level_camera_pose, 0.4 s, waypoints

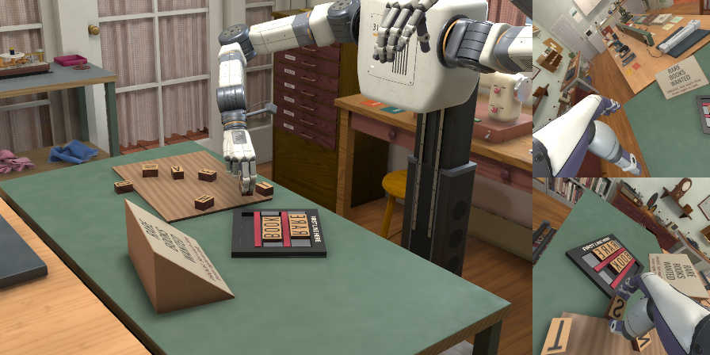R -47 673 1635, 0 100 1, 23 1 -97, 40, tips 15 19 124, 24 74 126, 6 74 126, -10 41 59, -22 41 53. L 245 244 1220, 0 100 0, 80 0 60, 96, tips 15 12 123, 21 -106 124, 4 -106 125, -13 -107 122, -28 -104 102. Base. Camera 744, 0 37 93, 100 -1 0
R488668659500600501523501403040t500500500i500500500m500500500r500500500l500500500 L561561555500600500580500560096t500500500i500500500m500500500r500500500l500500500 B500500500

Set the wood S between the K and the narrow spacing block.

R493668652500600500471500404025t500506500i499497499m500497499
